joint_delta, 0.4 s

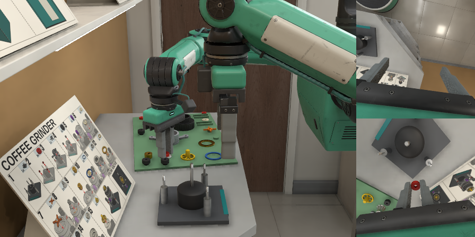R joints 98 -12 -91 66 -82 91 -67, 558 210 1017, 1 -1 -100, 58 82 0, 19. L joints 166 80 -137 100 -74 116 -162, 430 559 1201, 0 0 -100, 0 100 0, 110. Torso joints 609. Camera 476 1187 1457, 5 -94 -34, -100 -4 -3

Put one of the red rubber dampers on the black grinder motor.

R489422494403492491480495 L499499500500501499501500
